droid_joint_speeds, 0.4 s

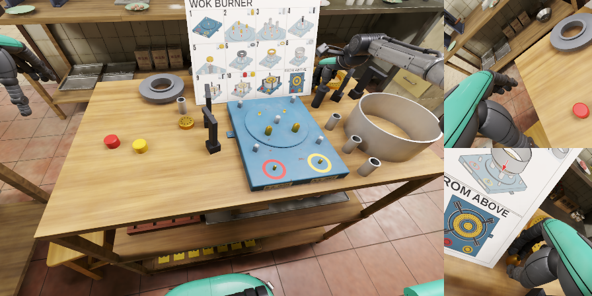R joints 95 46 -100 41 96 -43 5, 698 -477 18, -1 1 -100, 99 -17 -1, 12, tips 15 30 125, 24 57 126, 7 57 126, -10 40 66, -21 39 59. L joints 99 72 -77 111 71 -74 41, 542 298 178, 0 0 -100, -100 -2 0, 96, tips 15 12 123, 21 -106 124, 4 -106 125, -13 -107 122, -28 -104 102. Torso joints 218. Base. Head -10 42. Camera 148 -14 421, 61 -13 -78, -17 -99 3

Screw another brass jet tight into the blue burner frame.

[0.09, 0.04, 0.01, 0.07, -0.05, -0.08, 0.04, 1.00, 0.003, 0.031, -0.013, -0.005, -0.022, -0.006, -0.002, -0.015, -0.006, 0.000, -0.001, -0.012, 0.001, 0.000, -0.010, 0.00, 0.00, 0.00, 0.00, 0.00, 0.00, 0.00, 0.00, 0.000, 0.000, 0.000, 0.000, 0.000, 0.000, 0.000, 0.000, 0.000, 0.000, 0.000, 0.000, 0.000, 0.000, 0.000, 0.000, 0.000, 0.000, 0.000, 0.00, 0.00]
